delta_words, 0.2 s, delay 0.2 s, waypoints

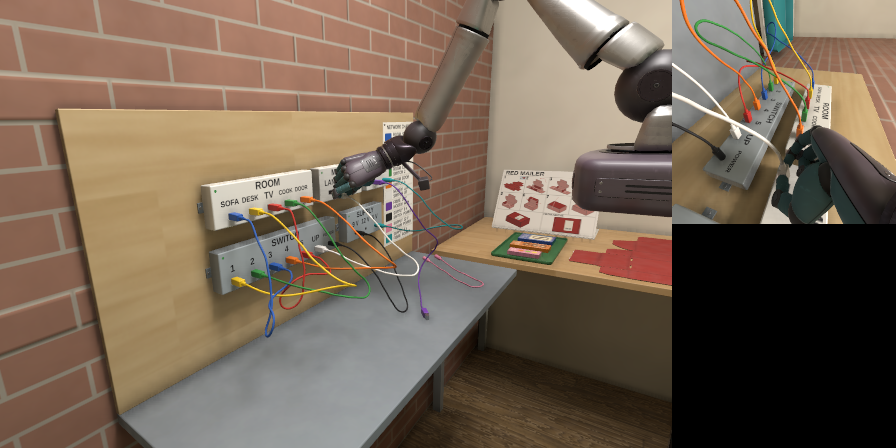R 2 162 951, -60 59 54, -67 0 -74, 3, tips 18 34 107, 18 60 108, 6 45 63, -10 42 56, -22 42 51. Base. Camera 1278, -1 24 97, 100 4 0

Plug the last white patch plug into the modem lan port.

R left 4 up 3 away 9 tipaway 1 ccw 2 tipleft 1 close 3t503526481i506475481m500500500r500500500l500500500 B500500500
